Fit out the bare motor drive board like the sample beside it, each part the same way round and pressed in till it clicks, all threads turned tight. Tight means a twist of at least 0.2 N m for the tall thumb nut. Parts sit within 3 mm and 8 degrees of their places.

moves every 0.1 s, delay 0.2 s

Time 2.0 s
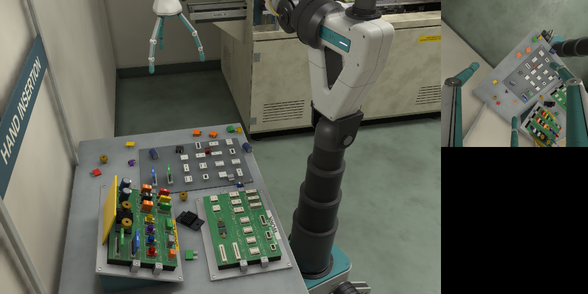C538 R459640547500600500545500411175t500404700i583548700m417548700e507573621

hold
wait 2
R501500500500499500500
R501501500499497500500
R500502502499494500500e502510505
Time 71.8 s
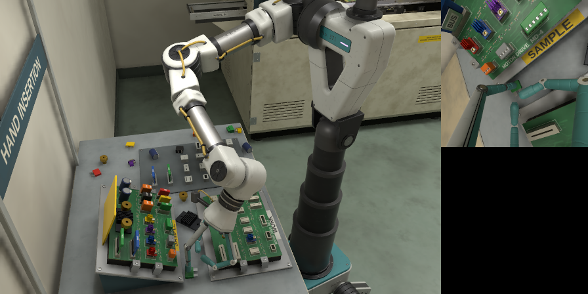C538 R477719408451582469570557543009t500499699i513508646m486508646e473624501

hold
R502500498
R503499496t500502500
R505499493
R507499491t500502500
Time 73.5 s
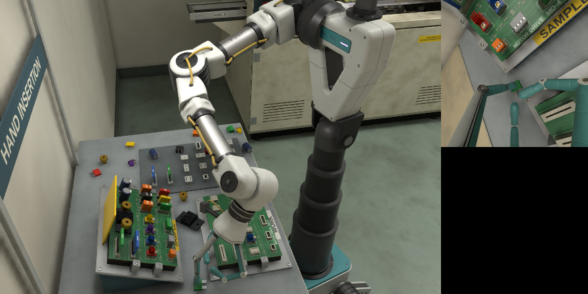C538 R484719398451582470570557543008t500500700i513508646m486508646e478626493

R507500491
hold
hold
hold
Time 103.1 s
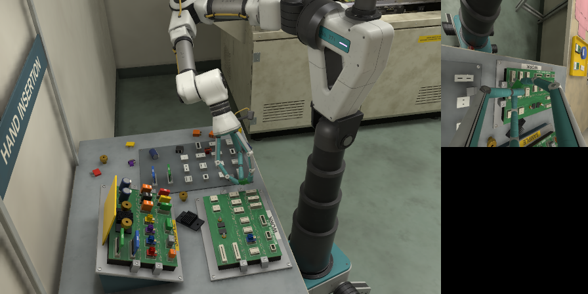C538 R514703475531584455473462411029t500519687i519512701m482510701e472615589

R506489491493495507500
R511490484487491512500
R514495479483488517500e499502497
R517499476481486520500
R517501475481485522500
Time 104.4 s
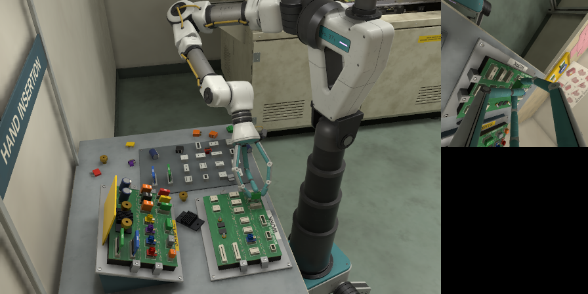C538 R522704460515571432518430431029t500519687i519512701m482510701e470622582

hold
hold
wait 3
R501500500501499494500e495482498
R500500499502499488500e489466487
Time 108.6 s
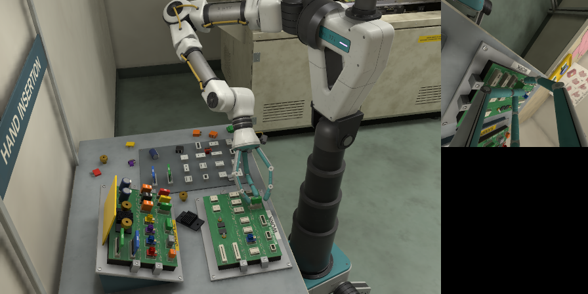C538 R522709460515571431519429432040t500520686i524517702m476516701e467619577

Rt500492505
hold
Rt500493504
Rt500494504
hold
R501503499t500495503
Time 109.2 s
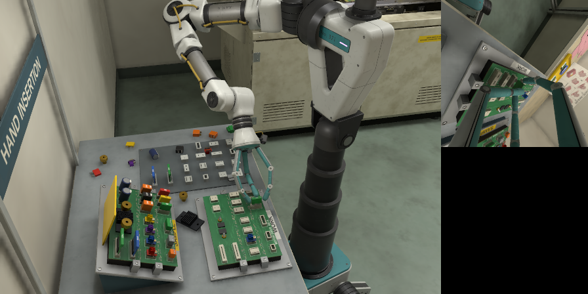C538 R522708460515570431519429432037t500519687i523516702m477515701e467619577

R501505500
R501507500
R501508500501500500500
R501508500t500491505
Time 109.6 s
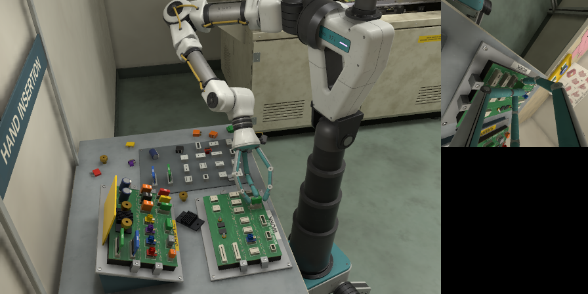C538 R522709460515570431519429432038t500520686i523516702m477515701e467619577

Rt500489506
Rt500486508
Rt500482510
Rt500479511
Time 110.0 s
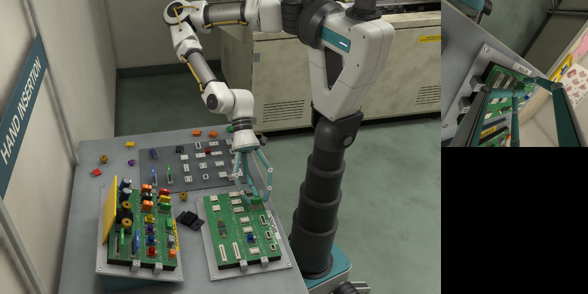C538 R522710460516570431519429432039t500523685i523516702m477515701e467620577

Rt500477512
Rt500477512
R501507499t500477512
R501510499
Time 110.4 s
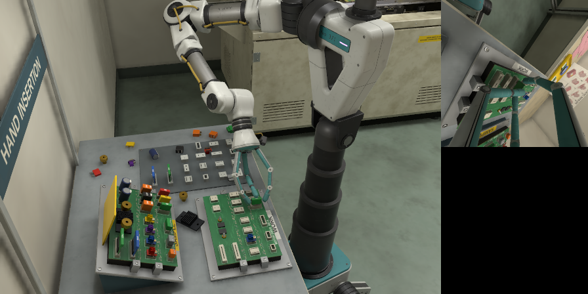C538 R522710460516570430519429432038t500520686i523516702m477515701e467620577

R501512499
R501513500
hold
Rt500479511
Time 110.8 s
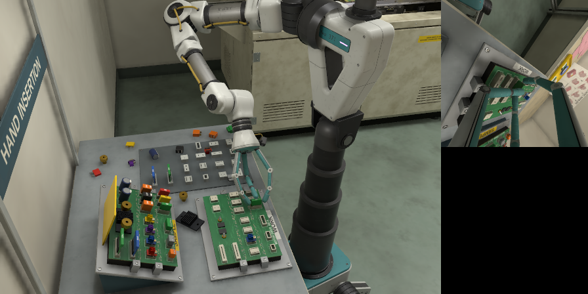C538 R522711460516570430518429433037t500519687i523516702m477515701e467620577

R502509499
Rt500477512
Rt500476512
hold
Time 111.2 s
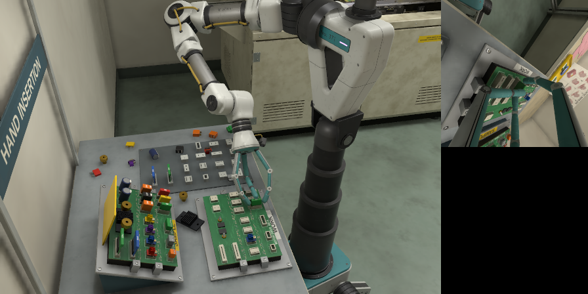C538 R522711460516570430518428433039t500522685i523516702m477515701e468621577

R502504498
R502498498t500476512
R501489502502501499500
R499478508503502497500
R496477514505507492500t500483509
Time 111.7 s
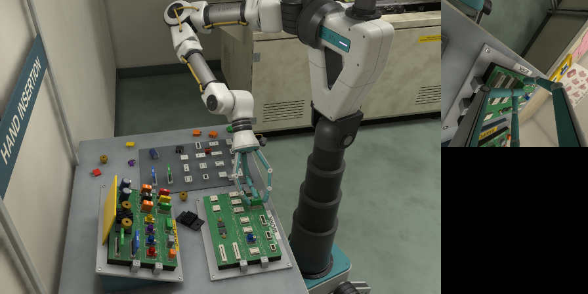C538 R522710460516570430518429432036t500518687i523516702m477515701e468621577

R494481515507513485500t500503499i500500499
R493490516510518480500t500516493i501499499m499500499e504475516
R492496515512521476500t500517492i502499498e503477513
R490499514513523475500t500511494i502499499m498500499e503479510
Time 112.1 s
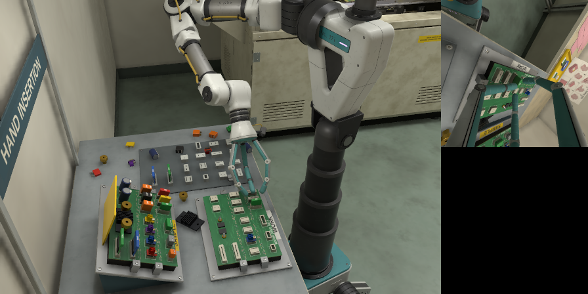C538 R520705464517572433505432427027t500504695i522516701m477515701e468614581

R490500513513524475500e504483510
R491500514513524476500
R491501514513525476500
R491500514514525477500e511503521
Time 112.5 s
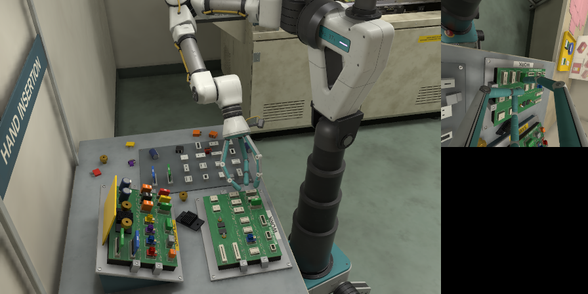C538 R517705470521576439469446422038t500519687i524515700m475515699e469608584

R491501514514525477500e513509524
R492500514515525478500e514514525
R491500514515525478500e513512521
R491500514515526479500
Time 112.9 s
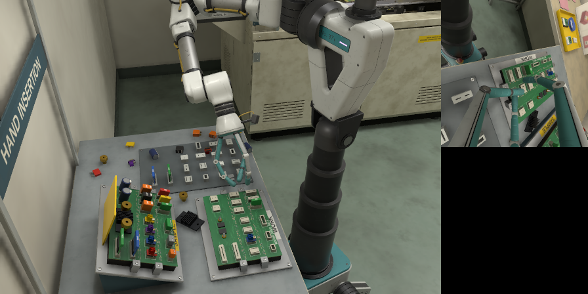C538 R514705475525580445437470428038t500519687i524515700m475515699e471607589

R491501514516526479500
R491501515516526480500
R491501514517526480500
R491500514517527481500
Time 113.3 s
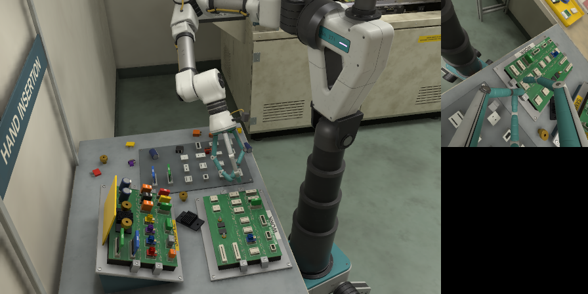C538 R510706480529582451415499447038t500519687i524515700m475515699e474610594

R491500514517527482500
R491500514518527483500
R490501514518527483500e502494504
R490501514518527483500
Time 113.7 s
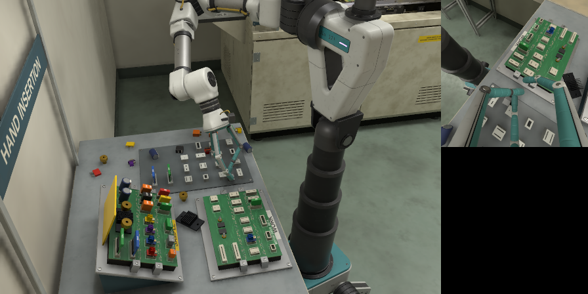C538 R507706485534584458406526477038t500519687i524515700m475515699e475609596

R490501514519527484500
R491500514519527485500e503501504
R491500514520528485500e503502505
R491501514520528486500e503503505
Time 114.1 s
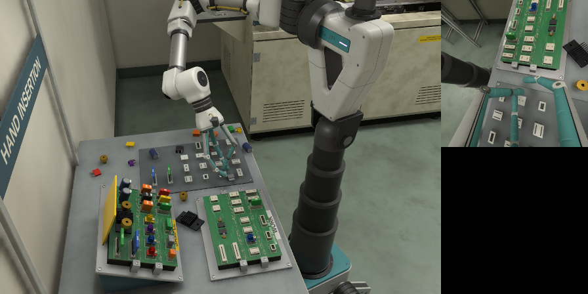C538 R504707490538586465411544512038t500519687i524515700m475515699e475607596

R490501515520528486500e501499501
R490501515520528487500e501498501
R490500514521528488500e499495499
R491500514521527488500e500499500
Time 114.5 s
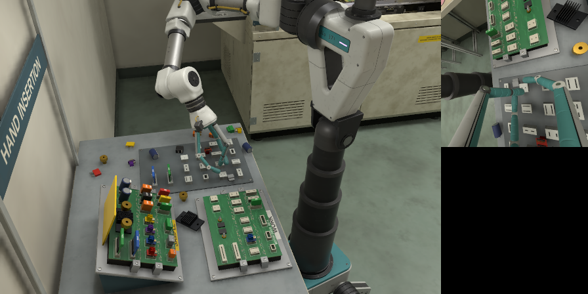C538 R501707495541586471425550544038t500519687i524515700m475515699e475608596

R491501514522527489500e500503500
R491501514522528489500
R490501514522528490500
R490501514523528491500
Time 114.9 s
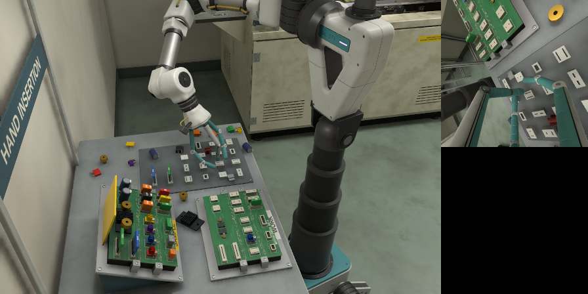C538 R498708500545586478450545574038t500519687i524515700m475515699e475607596

R490501514523527491500
R491501514523527492500
R491501514523527492500e499504498
R491501515524527493500
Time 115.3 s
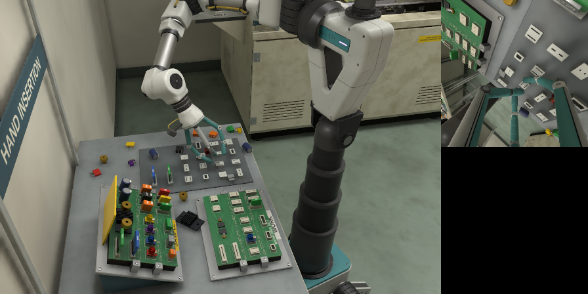C538 R494709506549586486485524596038t500519687i524515700m475515699e474607594

R491501515525527494500
R490500514525527494500
R491501514525527495500
R490501514525527496500e498505496
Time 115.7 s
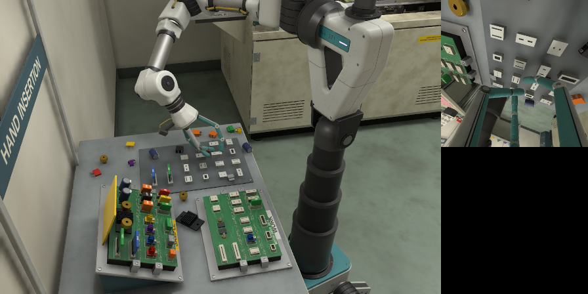C538 R491709511553585493516498599038t500519687i524515700m475515699e473607593

R490501515525527496500
R491501515526526497500
R491501515526526497500
R491501514526526498500
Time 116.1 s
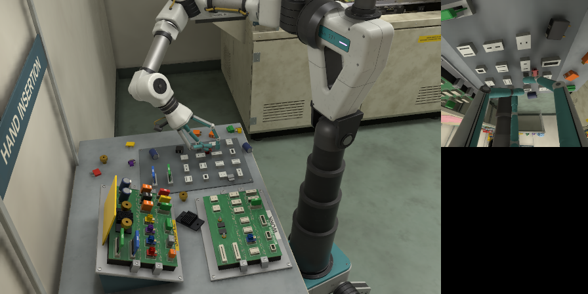C538 R487710516556583500543471585038t500519687i524515700m475515699e472608591

R491501513526525498500e497506494
R491501513525524499500e497506494
R492501512524522499500e497505494
R492500511522520500500
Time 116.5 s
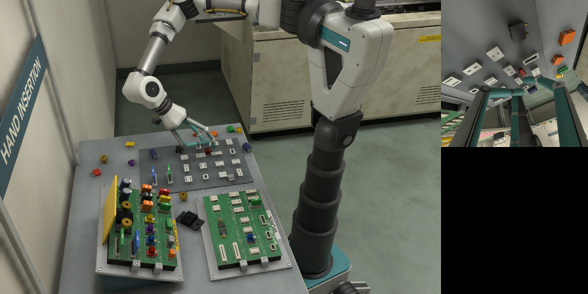C538 R484710521559580507563449558038t500519687i524515700m475515699e471608589

R493500510520518500500
R496503509517515500500
R500510507512511500500
R503512505508506500500e500510498
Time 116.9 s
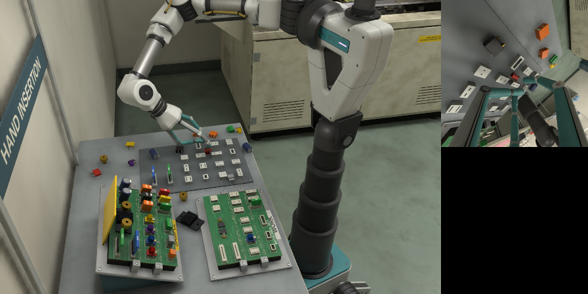C538 R482711525562578513573438529038t500519687i524515700m475515699e470609586

R504509502
hold
hold
R501499500500500501500
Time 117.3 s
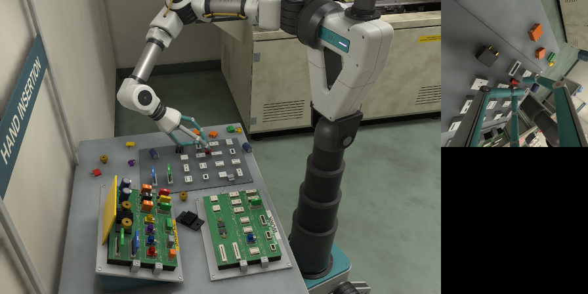C538 R482714527563576515574435518038t500519687i524515700m475515699e469611585

hold
hold
Rt500507495i491494500m510494500
hold
Rm508495500
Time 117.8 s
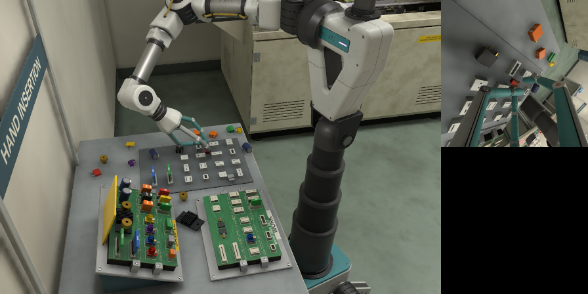C538 R482714528562577515575436518038t500519687i524515700m475515699e470611585

hold
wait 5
R504504500
R505508500500501500500
R507512501
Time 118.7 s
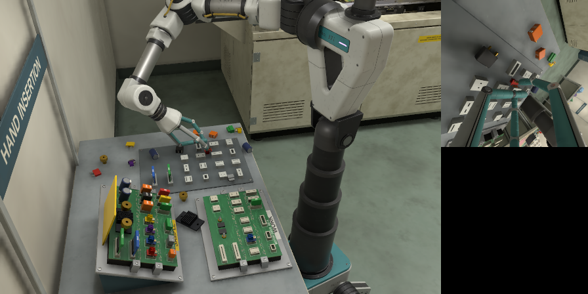C538 R482714528562577515575436518028t500526682i515509700m485509699e470611585

R507514501499502499500
R506512501
R505509500
hold
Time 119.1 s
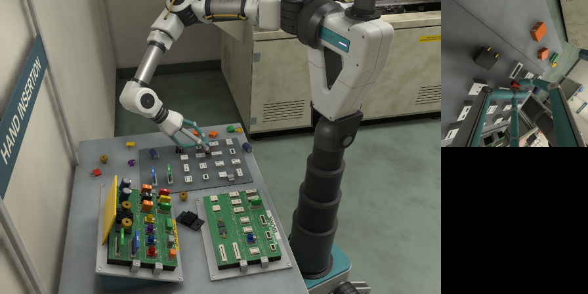C538 R483717528562577515575436517028t500526682i515509700m485509699e470613585

R503502499
hold
hold
R501499500
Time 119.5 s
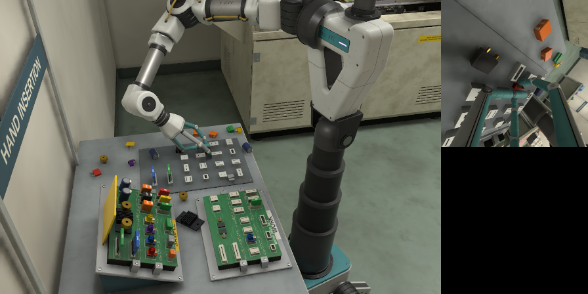C538 R484720528563576513574435517028t500526682i515509700m485509699e470615585

hold
Ri497498501m503498501
hold
Ri497498500
Ri495497499m504498500
Ri495497499m504498500
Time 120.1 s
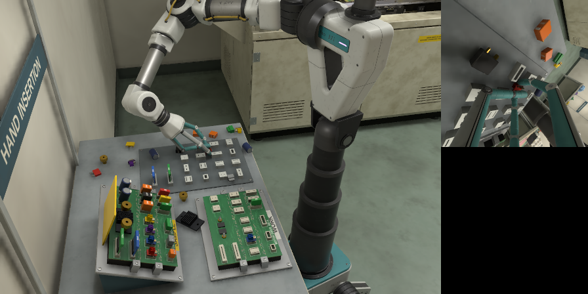C538 R484720528563576513574435517024t500526682i513507701m487507700e470615585

Rm505498499
Ri495498500m505497499
Ri495498499m506497498
Ri494498499m507497498
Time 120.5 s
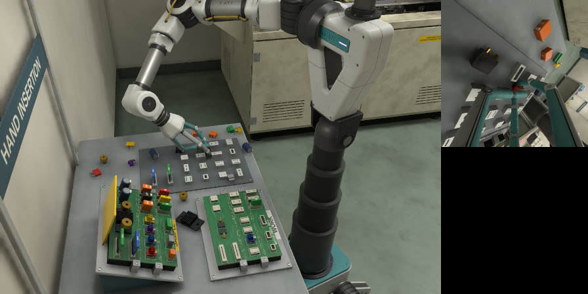C538 R484720528563576513574435517021t500526682i511506701m489506701e470615585

Rm508498498
hold
Rm508499498
Ri495498498
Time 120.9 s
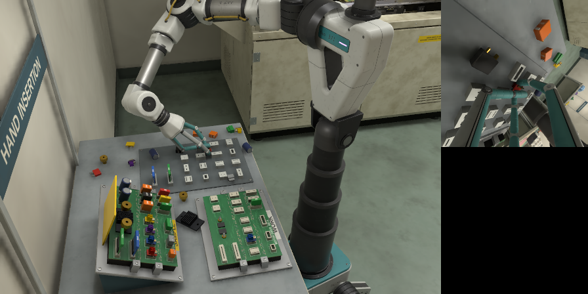C538 R484720528563576513574435517020t500526682i511506701m490505701e470614585

hold
hold
R502496500
R502492500m506498498
R501488499i495499499
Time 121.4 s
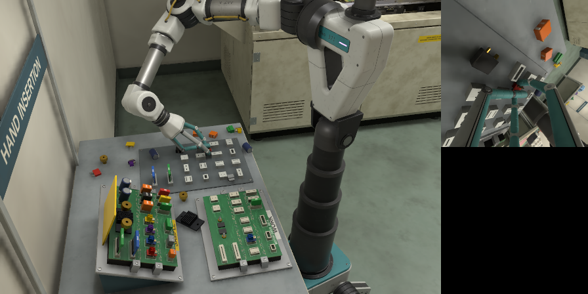C538 R484720528563576513574435517020t500526682i511506701m491505701e470615585

R501487499
R502490499
hold
hold
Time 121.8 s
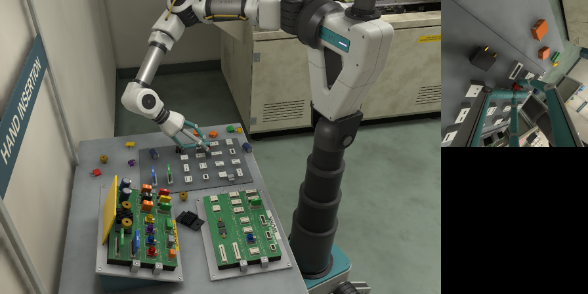C538 R484718528563576513574436517020t500526682i512505701m491504700e470613586

R501498500
hold
hold
hold
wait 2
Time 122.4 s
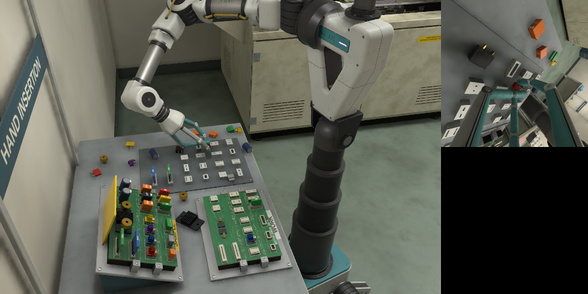C538 R484716528563576513574435517020t500526682i512506701m491504700e470613587

hold
R498492498503503504500
R494487497506507508500
R488486496510513513500
R484490495512518517500
R480493494514522520500
R479495493514524522500
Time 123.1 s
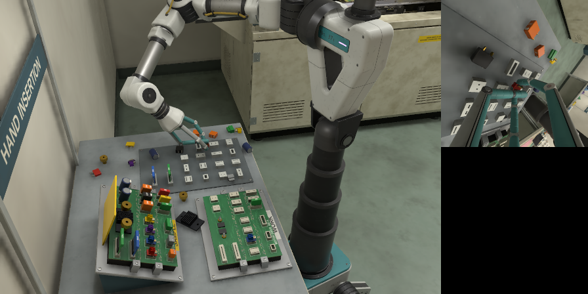C538 R482714527559580513579440509020t500526682i512506701m491504700e471610588

R479496493513525523500
R478496493511526524500e504493507
R478496493510527524500e504492508
R478496493508528523500
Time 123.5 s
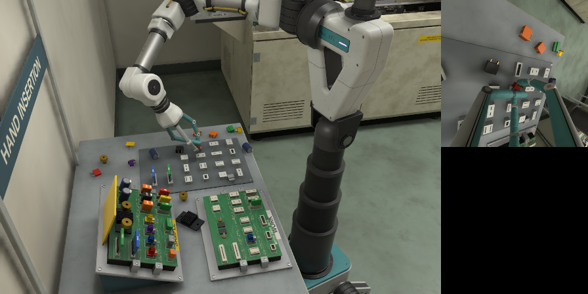C538 R474713525542590513590461480020t500526682i512506701m491504700e471605589

R477497493507529523500
R478497493505529523500
R479497493504529523500
R480497493502527522500
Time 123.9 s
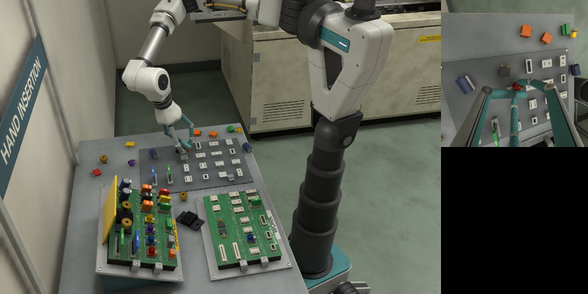C538 R465713523522597513586487450020t500526682i512506701m491504700e472603590

R482498494501525520500
R485500494500522517500
R489509496500516512500
R494517497499510508500
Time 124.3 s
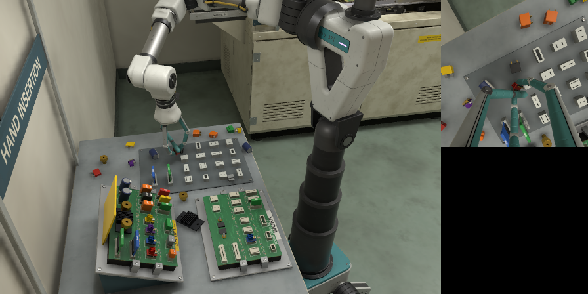C538 R457713521502599512568508427020t500526682i512506701m491504700e472601590

R498518499
R500513500
Re499499498
hold
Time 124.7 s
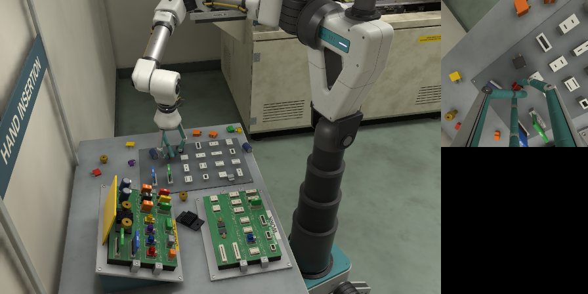C538 R453717520493599512555514418020t500526682i512506701m491504700e471602589

hold
hold
hold
Ri503502500m497502499
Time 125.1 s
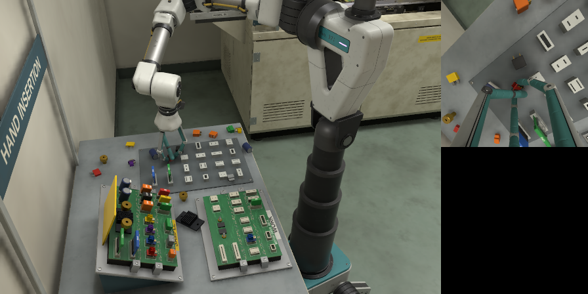C538 R453718520492599512555514417020t500526682i512505701m491504700e470602588

Ri504502500
hold
Ri503502500m495503501
Ri502501500m496502501
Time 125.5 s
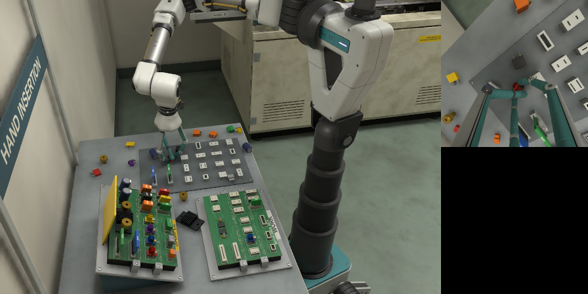C538 R453718520492599512555514417023t500526682i514507701m489506699e470602588

Ri500500501m498501501
Ri498499501
Ri497499501
Ri496498500
hold
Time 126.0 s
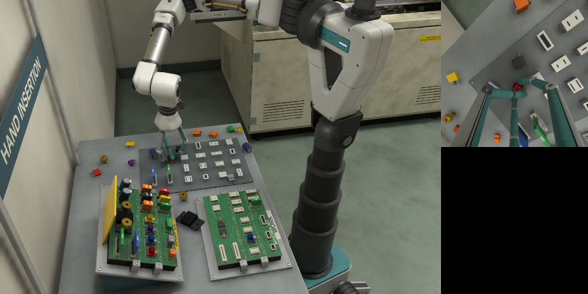C538 R453718520492599512555514417026t500526682i515507702m485508700e470601588

hold
R500498501495500497500i500501499
R499497503490501494500i502502499
R498496506484501491500
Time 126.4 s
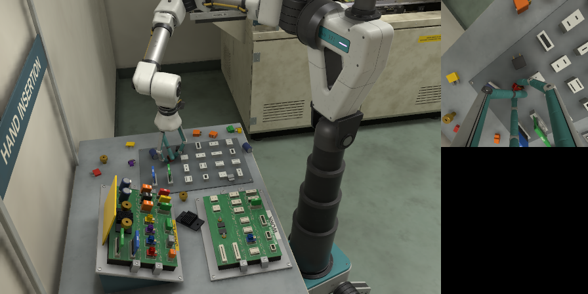C538 R453718520492599512555514417024t500526682i512505701m486508700e470602588

R497496508480502489500i503502499m499501499
R497496509477502487500
R496496510474502486500
R495496510473502485500
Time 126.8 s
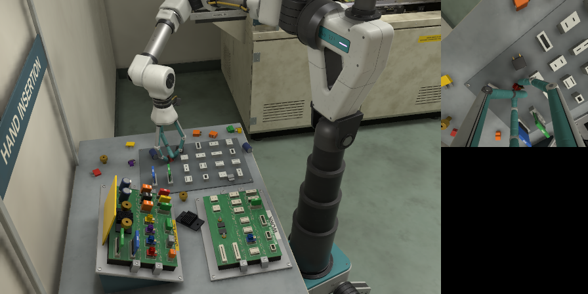C538 R453718521503600495554494416026t500526682i514508700m485508700e476604597

R495496510473502485500i500501500
R495497509474502486500
R495497508476502487500
R496498507478502488500
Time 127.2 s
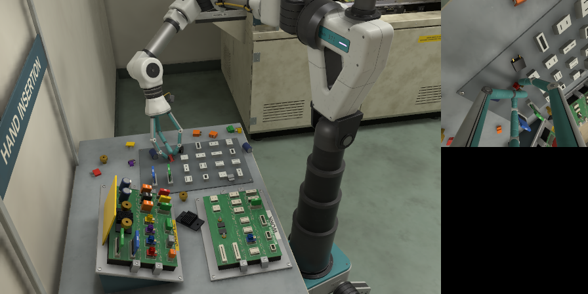C538 R453717522518594471549466420028t500526682i515508700m485509699e485609609

R497498506480502489500
R498498505482502490500
R498498504484502491500
R499499504486501492500
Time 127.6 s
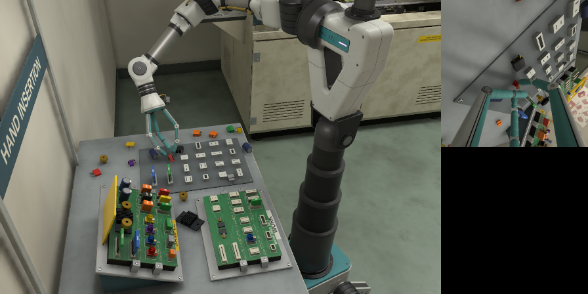C538 R452716523531579447540438432028t500526682i515509700m485509699e489613613

R499499503488501494500
R500499502492500496500
hold
hold
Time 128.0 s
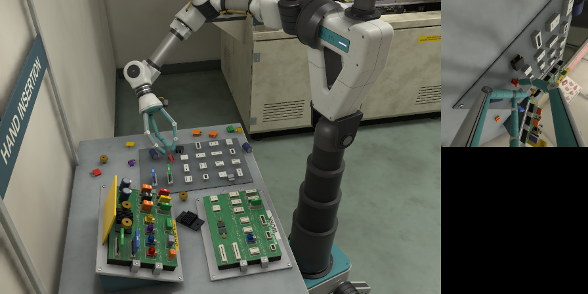C538 R451715524537566435533425442028t500526682i515509700m485509699e489617612

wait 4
R502498499
hold
R502498499
hold
hold
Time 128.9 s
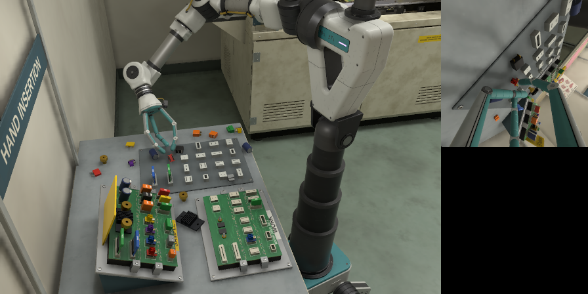C538 R451715524538564434532424444028t500526682i515509700m485509699e489618612

Rt500498502
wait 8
R503503497500499500500
R504508495500497500500
R505512493500495500500
R504513493500495500500
R503511494500496500500
